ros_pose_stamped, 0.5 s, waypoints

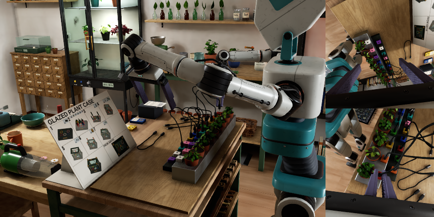R 413 -273 135, -10 46 -88, 98 21 0, 12. L 483 304 319, -10 -47 -88, 98 -20 0, 120. Base. Camera -57 1386 721, 41 -85 -33, -90 -43 -3
right_pose: {position: {x: 0.4134, y: -0.2730, z: 0.1351}, orientation: {x: -0.608, y: -0.756, z: -0.153, w: 0.186}}
right_gripper: {position: 0.0116}
left_pose: {position: {x: 0.4832, y: 0.3039, z: 0.3188}, orientation: {x: 0.752, y: 0.611, z: -0.191, w: 0.155}}
left_gripper: {position: 0.1196}
base: {forward: 0.0000, left: 0.0000, turn_left: 0.000}

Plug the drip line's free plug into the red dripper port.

right_pose: {position: {x: 0.4137, y: -0.2716, z: 0.1258}, orientation: {x: -0.608, y: -0.756, z: -0.153, w: 0.186}}
right_gripper: {position: 0.0000}
left_pose: {position: {x: 0.4830, y: 0.3039, z: 0.3186}, orientation: {x: 0.752, y: 0.611, z: -0.190, w: 0.155}}
